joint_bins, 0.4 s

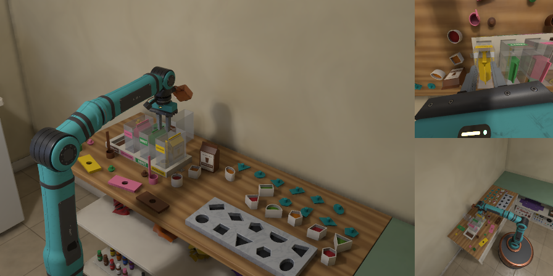R joints -27 -1 90 0 91 -4, 588 265 213, 0 0 -100, -51 86 0, 30. Base. Camera -104 -1220 1103, 45 74 -50, 86 -51 2

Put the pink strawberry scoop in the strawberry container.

129 115 144 128 124 19 70 128 128 128
